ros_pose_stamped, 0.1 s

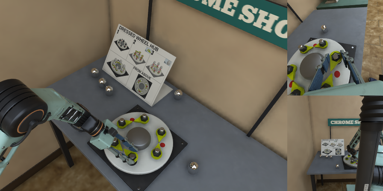R 543 -84 100, 38 -60 -71, -84 -54 0, 44. Base. Camera 236 -403 951, 50 45 -74, 71 -70 6
pose: {position: {x: 0.5425, y: -0.0840, z: 0.1001}, orientation: {x: 0.810, y: -0.444, z: 0.336, w: 0.185}}
gripper: {position: 0.0443}
base: {forward: 0.0000, left: 0.0000, turn_left: 0.000}

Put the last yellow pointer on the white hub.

pose: {position: {x: 0.5426, y: -0.0840, z: 0.0952}, orientation: {x: 0.810, y: -0.445, z: 0.336, w: 0.185}}
gripper: {position: 0.0346}
base: {forward: 0.0001, left: 0.0000, turn_left: 0.000}
